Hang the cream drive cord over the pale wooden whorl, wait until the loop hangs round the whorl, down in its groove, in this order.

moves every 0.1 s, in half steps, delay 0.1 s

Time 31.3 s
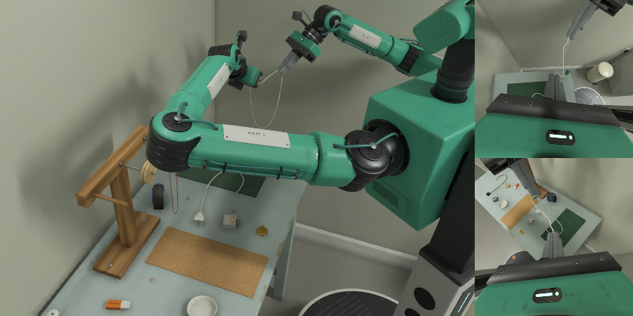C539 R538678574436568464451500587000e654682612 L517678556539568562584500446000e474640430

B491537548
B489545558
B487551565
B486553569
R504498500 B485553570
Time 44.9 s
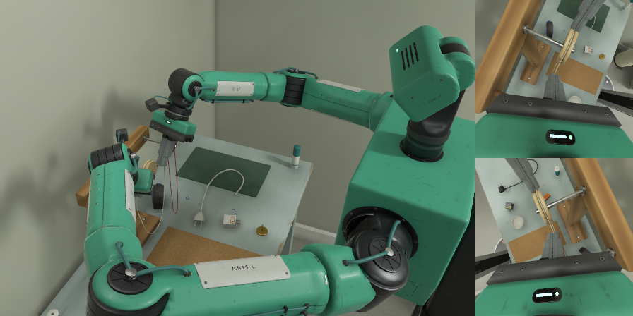C539 R457697480471586457417500556000e548678551 L446698454506586551599500490000e470637337

hold
hold
hold
hold
hold
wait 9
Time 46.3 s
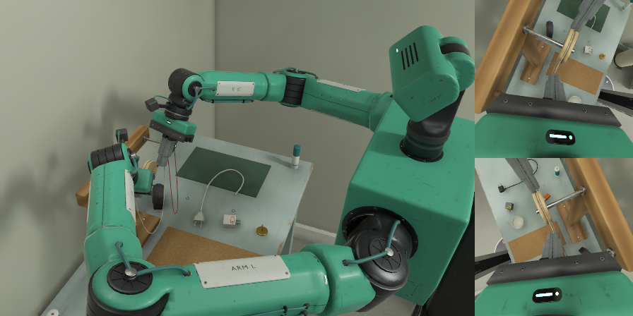C539 R457697480471586457417500556000e548678551 L446698454506586551599500490000e470637337

hold
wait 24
R503498501500500500524 L503498501500500500524
hold
hold
hold
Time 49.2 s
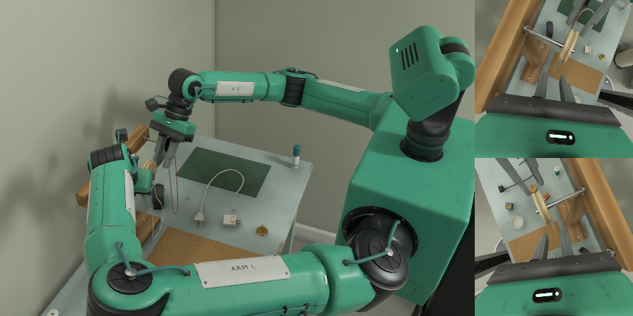C539 R457697480471586457417500556024e548678551 L446698454506586551599500490024e470637337

R504494500 L504494500
R505488502 L504486498
R506476504 L503474496
R508460507499500503500 L503462492e505484497
R514448509497500504500 L506450486503500501500e511482486
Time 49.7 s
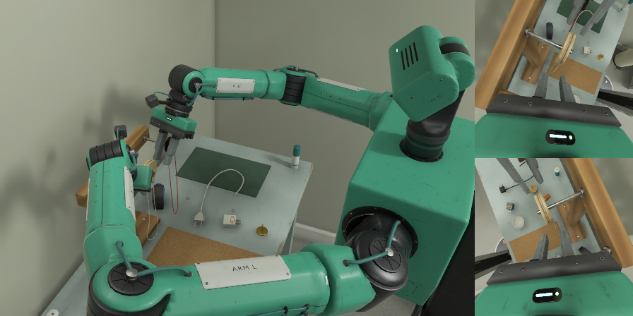C539 R458693481471586457417500556024e548677551 L446694454506586551599500490024e471636337

R524438512495500503500 L511438478507500501500
R536432517489500505500 L519428468511500499500
R548428523485500510500 L527424457517500498500
R556432525483500511500 L530428453520500499500
R555438524483498511500 L531434455520500499500
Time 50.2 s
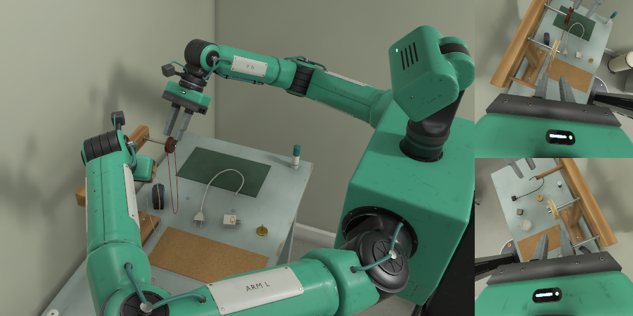C539 R466675485466579450417500556024e554672558 L450676445506579560599500490024e477634325

R546452519487498509500 L526448464517500498500
R531468513489500505500 L517464476513500498500e520506469
R517482507493500504500 L509480486
hold
R504498503
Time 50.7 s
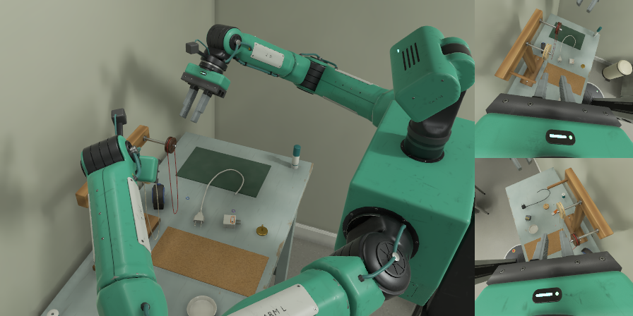C539 R475666489461572442417500556024e563674565 L454666437507572569600500490024e484637312

L503498501
hold
hold
hold
hold
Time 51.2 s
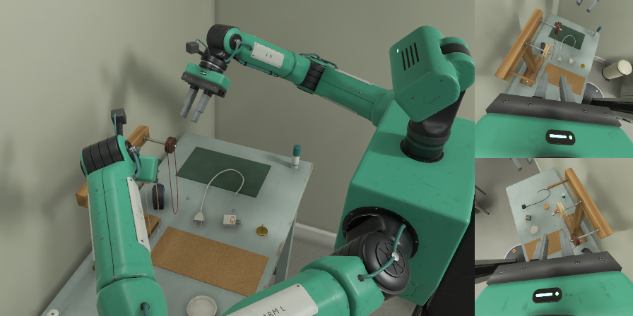C539 R475666489461572442417500555024e563674565 L454666437507572569600500490024e484637312

hold
hold
hold
hold
hold
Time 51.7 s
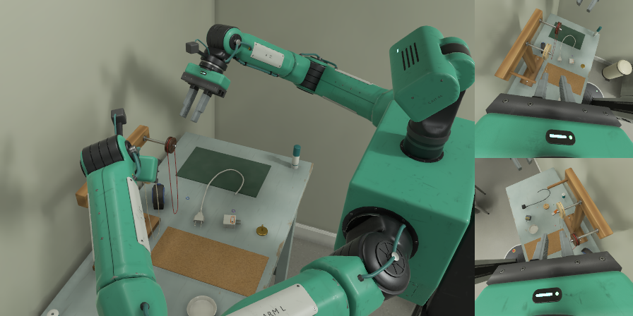C539 R475666489461572442417500556024e563674565 L454666437507572569600500490024e484637312

hold
hold
hold
hold
hold
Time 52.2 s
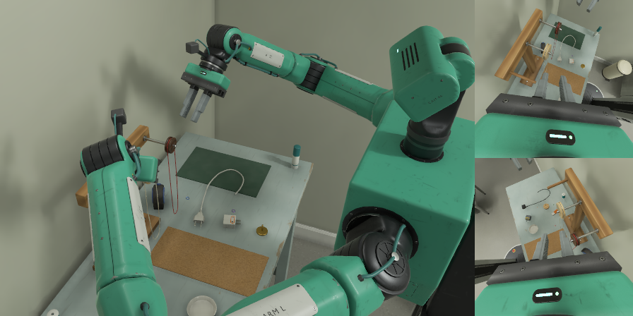C539 R475666489461572442417500556024e563674565 L454666437507572569600500490024e484637312

hold
hold
hold
hold
hold
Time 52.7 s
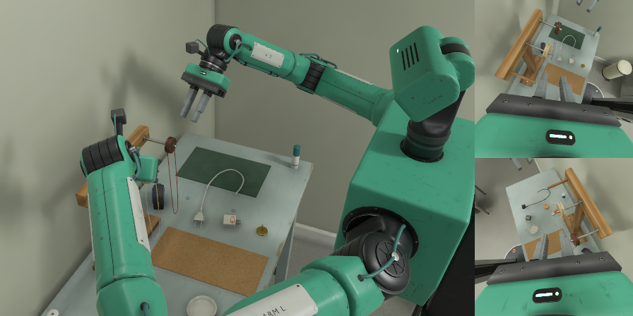C539 R475666489461572442417500556024e563674565 L454666437507572569600500490024e484637312

hold
hold
hold
hold
hold
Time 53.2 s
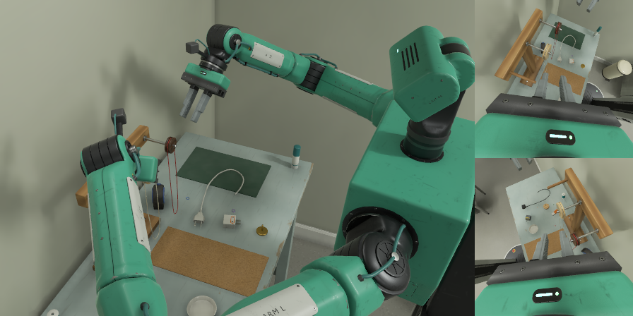C539 R475666489461572442417500556024e563674565 L454666437507572569600500490024e484637312

hold
hold
hold
hold
hold
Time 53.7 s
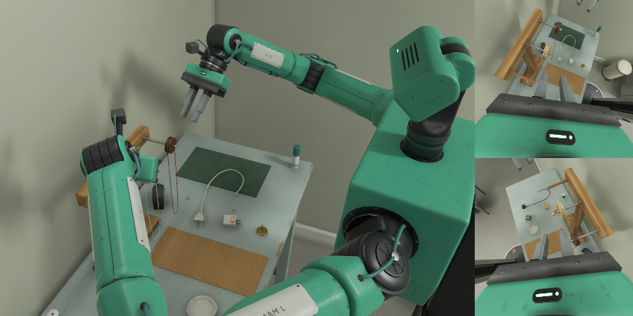C539 R475666489461572442417500556024e563674565 L454666437507572569600500490024e484637312

hold
hold
hold
hold
hold
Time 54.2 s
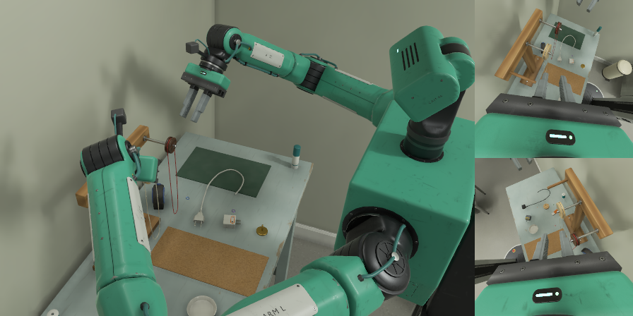C539 R475666489461572442417500556024e563674565 L454666437507572569600500490024e484637312

done
